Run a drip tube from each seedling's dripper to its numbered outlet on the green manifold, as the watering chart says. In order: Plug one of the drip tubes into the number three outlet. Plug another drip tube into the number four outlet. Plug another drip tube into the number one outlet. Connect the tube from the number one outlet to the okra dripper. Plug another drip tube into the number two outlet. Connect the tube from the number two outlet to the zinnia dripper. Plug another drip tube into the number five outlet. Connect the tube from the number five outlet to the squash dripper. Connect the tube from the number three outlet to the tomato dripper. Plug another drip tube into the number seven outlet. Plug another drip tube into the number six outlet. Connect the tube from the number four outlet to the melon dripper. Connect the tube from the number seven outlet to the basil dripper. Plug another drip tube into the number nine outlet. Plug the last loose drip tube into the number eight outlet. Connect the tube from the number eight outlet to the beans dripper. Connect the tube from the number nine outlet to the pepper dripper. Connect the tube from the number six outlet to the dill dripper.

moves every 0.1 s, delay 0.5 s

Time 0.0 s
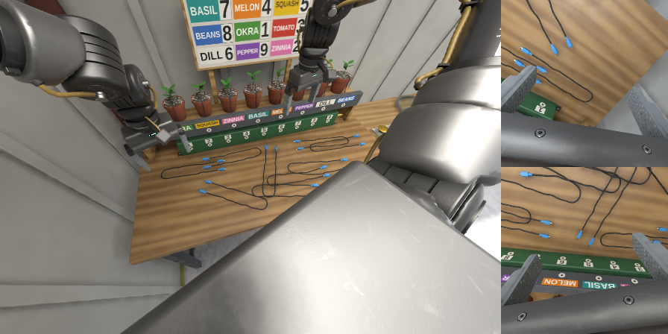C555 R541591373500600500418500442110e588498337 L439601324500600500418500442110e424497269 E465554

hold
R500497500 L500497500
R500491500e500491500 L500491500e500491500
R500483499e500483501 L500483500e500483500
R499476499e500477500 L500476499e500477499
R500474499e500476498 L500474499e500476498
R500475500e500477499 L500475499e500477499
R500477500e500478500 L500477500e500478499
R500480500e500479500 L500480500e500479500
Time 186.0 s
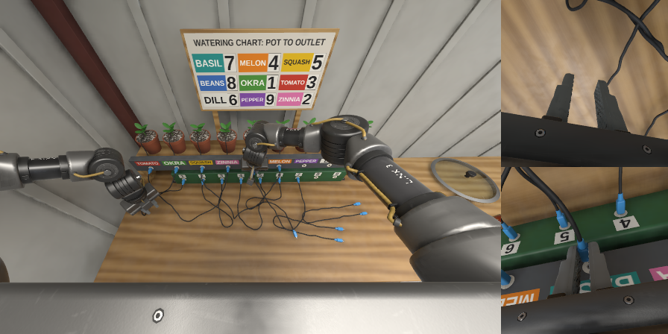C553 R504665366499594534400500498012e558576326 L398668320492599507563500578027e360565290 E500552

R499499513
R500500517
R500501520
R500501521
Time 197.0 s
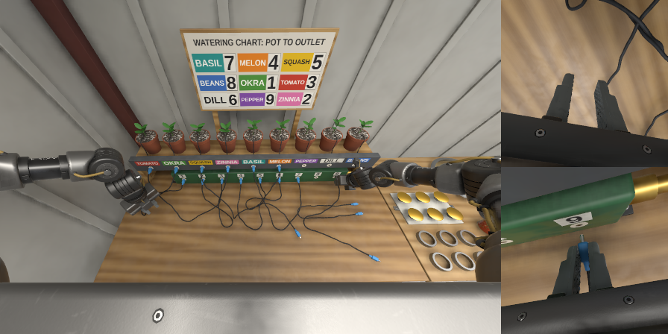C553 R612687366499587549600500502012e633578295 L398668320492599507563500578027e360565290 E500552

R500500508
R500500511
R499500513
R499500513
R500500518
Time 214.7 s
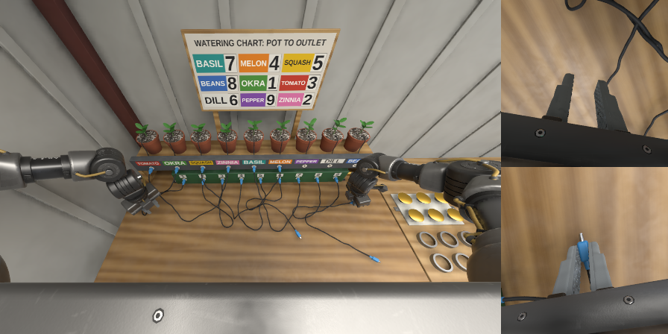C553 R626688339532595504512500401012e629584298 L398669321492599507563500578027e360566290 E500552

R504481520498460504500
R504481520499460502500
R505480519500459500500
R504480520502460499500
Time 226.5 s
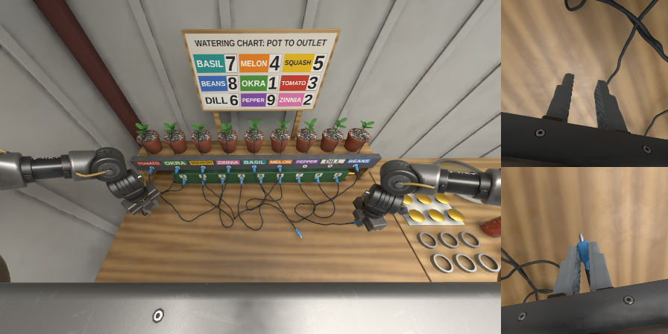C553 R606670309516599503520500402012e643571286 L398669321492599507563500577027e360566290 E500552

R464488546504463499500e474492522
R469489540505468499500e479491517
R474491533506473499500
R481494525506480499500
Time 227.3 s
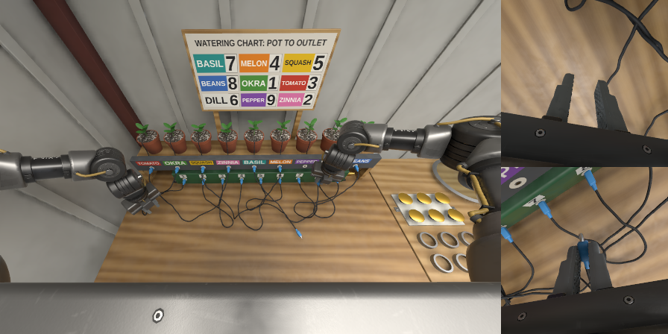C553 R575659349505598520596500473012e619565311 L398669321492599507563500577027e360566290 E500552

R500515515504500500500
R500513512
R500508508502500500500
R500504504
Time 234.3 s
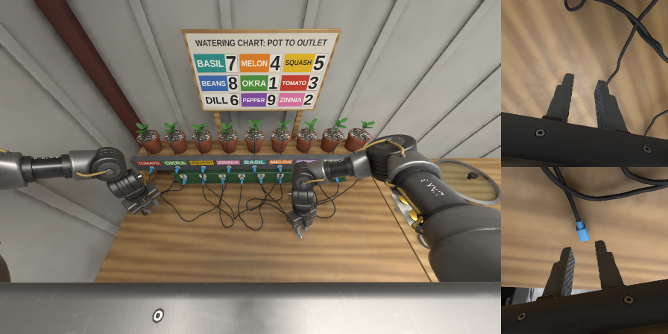C553 R554688304515594471589500545027e592586319 L398669321492599507563500577027e360566291 E500552

R500506500
hold
hold
R500499500
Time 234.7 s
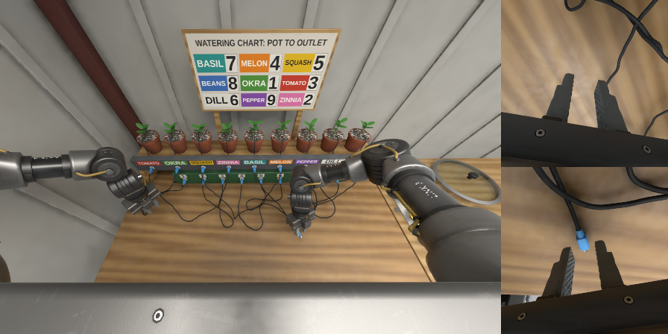C553 R555694304515594471588500547027e590590318 L398669321492599507563500577027e360566291 E500552

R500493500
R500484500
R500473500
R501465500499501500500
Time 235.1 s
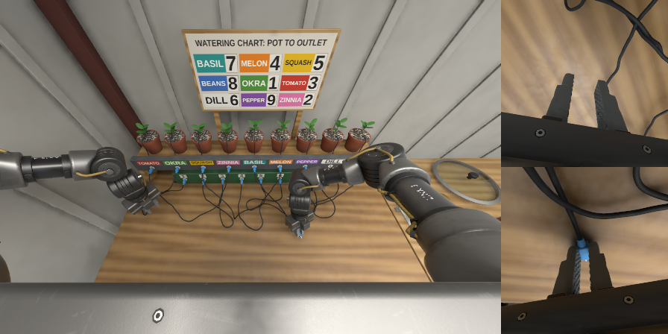C553 R554697304516595471588500547012e589592318 L398668321492599507563500577027e360566291 E500552

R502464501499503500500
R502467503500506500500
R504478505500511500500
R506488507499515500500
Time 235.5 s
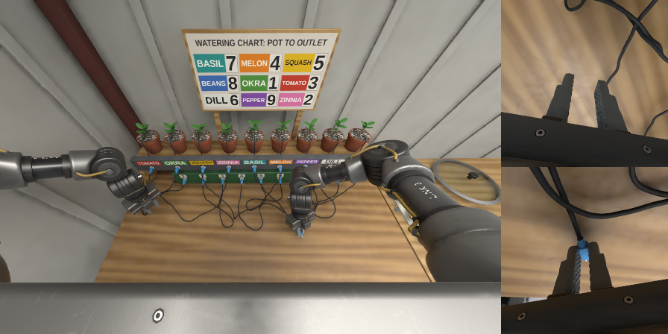C553 R554692303515595472588500547012e590590318 L398669321492599507563500577027e360566290 E500552

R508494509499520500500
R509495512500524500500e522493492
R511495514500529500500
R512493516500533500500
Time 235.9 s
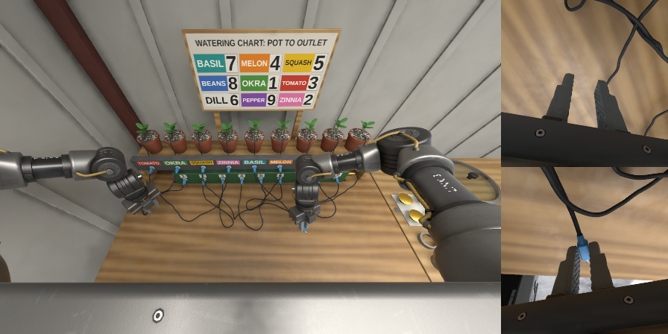C553 R555678305513595471591500541013e596580320 L399669321492599507563500577027e360566291 E500552

R514493519500538500500
R515492521500541500500
R516492522500543500500
R516491523500544500500
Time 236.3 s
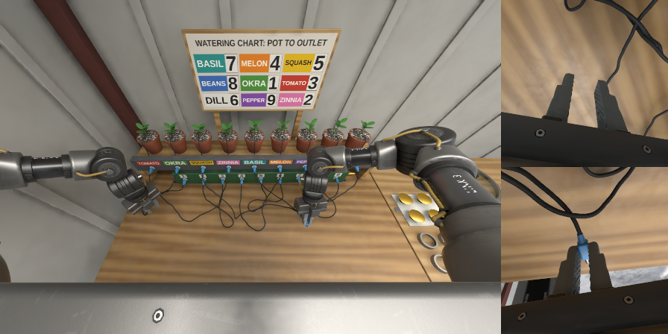C553 R558675309503595468600500510012e604578317 L398669321492599507563500577027e360566291 E500552

R517491524500543500500
R518491524500543500500e526496478
R518492524500544499500
R518492525501544499500
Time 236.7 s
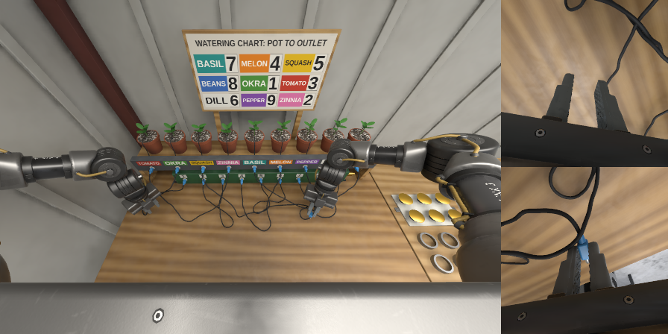C553 R563672316487594470592500461012e617576310 L398669321492599507563500577027e360566291 E500552

R519491525501544499500
R520491525500544500500
R521492525500544500500
R522492525500543499500e509497489
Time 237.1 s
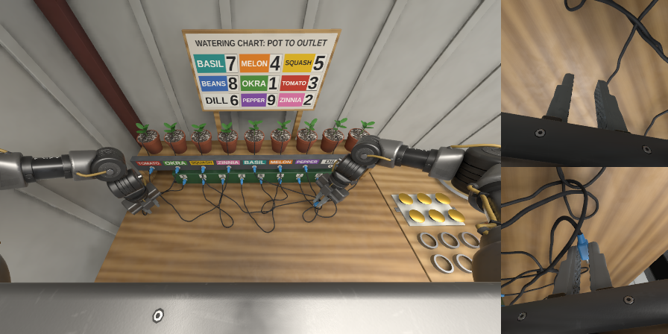C553 R571668328470594485543500410012e630575300 L398669321492599507563500577027e360566291 E500552

R522491524500543499500e506496493
R521491525500544499500e504497496
R520492522500541499500
R519492521501538499500
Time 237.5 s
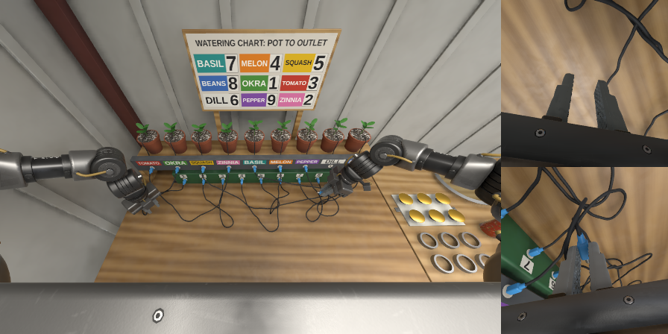C553 R579664339467594506479499402012e638575292 L399669321492599507563500577027e360566291 E500552

R517493518501533499500
R516495515500529499500
R513495513500524499500
R511496510500520499500
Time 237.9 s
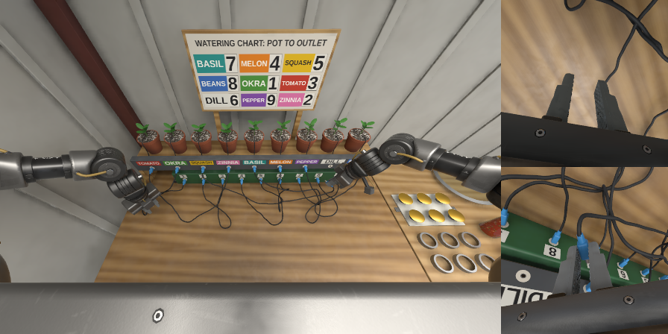C553 R588660349478595524424499435012e640574288 L398669321492599507563500577027e360566291 E500552

R508497508500515500500
R506499506500511500500
R504504508500506499500
R502510511500503499500
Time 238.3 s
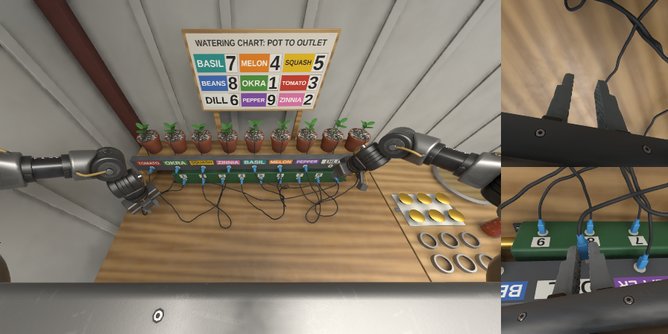C553 R595658357492594532403500476012e639574290 L398668321492599507563500577027e360566291 E500552

R501514513e492504508
R501515514e491503509
R500512512e492505507
R500509508
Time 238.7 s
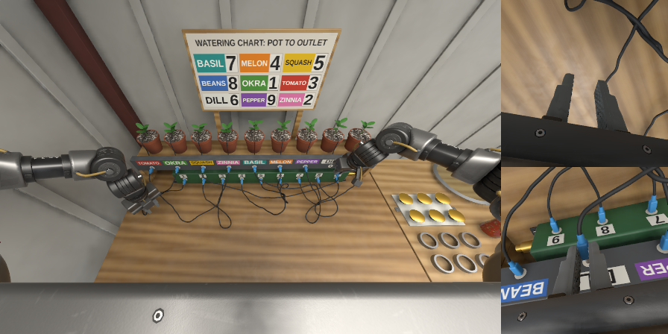C553 R598657360499595533400500497012e637575292 L399668321492599507563500577027e360566291 E500552

R500505504
hold
hold
hold
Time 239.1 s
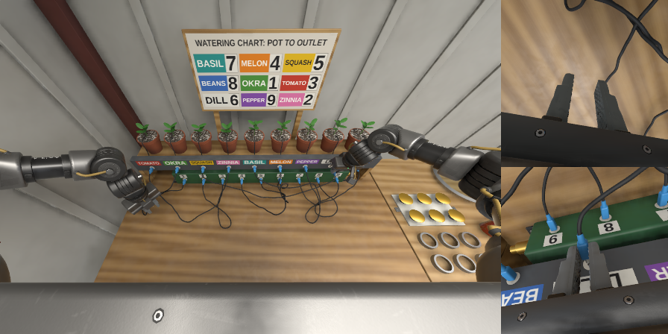C553 R599663366500595532400501499012e633577296 L398669321492599507563500577027e360566290 E500552

R501500500497500500500
R501500499493500500500
R501500500491500500500
R500500502490500499500
R500500507492500499500
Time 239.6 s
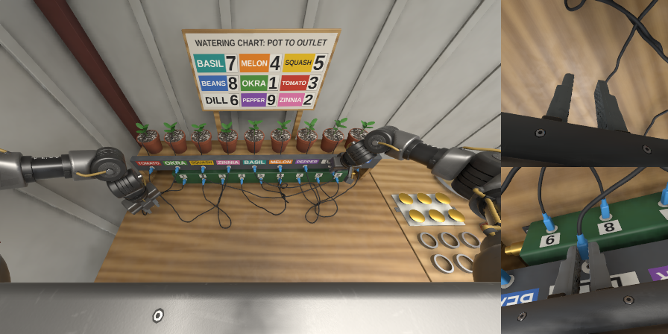C553 R598665367500595533400501499012e632578297 L398668321492599507563500577027e360566291 E500552

R501500512496500499500
R501500514
R500500515
R501499518501500500500
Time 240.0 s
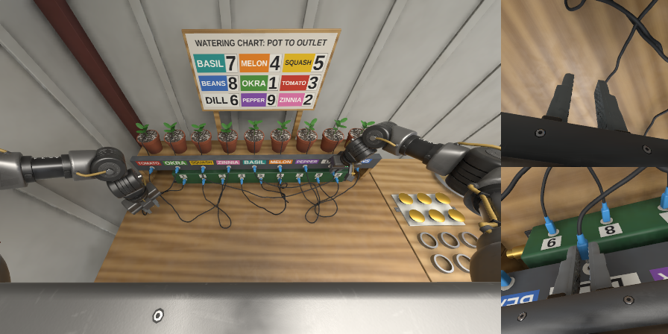C553 R599665367500597525400500499012e629577301 L398668321492599507563500577027e360566291 E500552

R501500523
R501501523
R501501524 L500502504
hold
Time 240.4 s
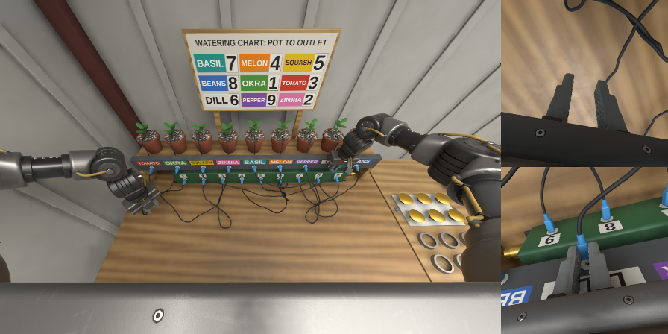C553 R599665370500599516400501499012e622577307 L399669321492599507563500577027e360566291 E500552

hold
hold
R501501515
R500500509
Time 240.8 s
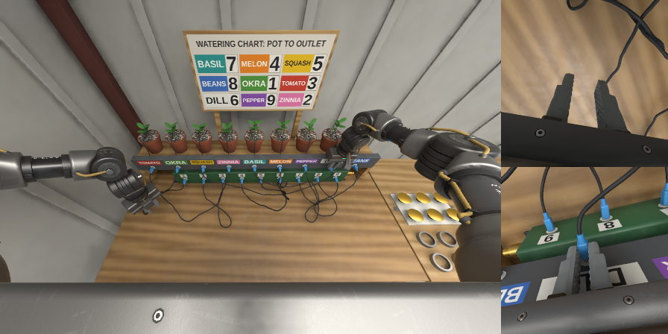C552 R599665374500599512400500498012e616577313 L399668322492599507563499577027e361566293 E500552

R500499504
R500499499 L501501503
R500499499 L501500501
hold
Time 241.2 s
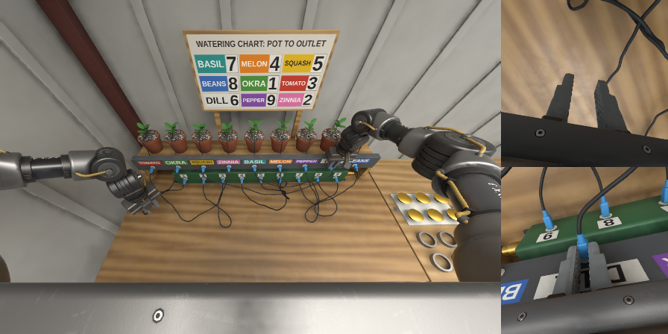C552 R599664375500599512400500498012e615577314 L398668322492599507563499577027e360566293 E500552

R500498499
L500500500
hold
R500498498500500501515
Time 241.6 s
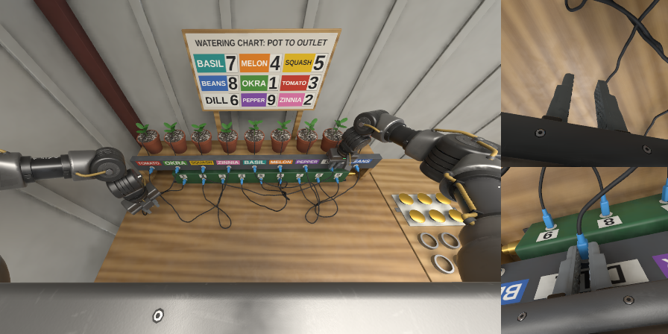C553 R598664372501599515400501499012e619576308 L398668321492599507563500577027e360566290 E500552

hold
R500498499
hold
R500499498
